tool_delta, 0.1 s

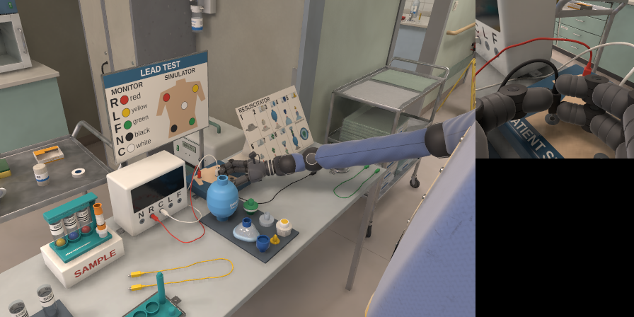R -48 782 1199, -97 24 1, 0 -5 100, 3, tips 0 -13 158, 15 10 161, -15 13 162. Base. Camera 862, 1 50 86, 100 -2 0

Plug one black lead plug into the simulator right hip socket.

R494500501500500500497t500512493i500489493m500487493 B500500500
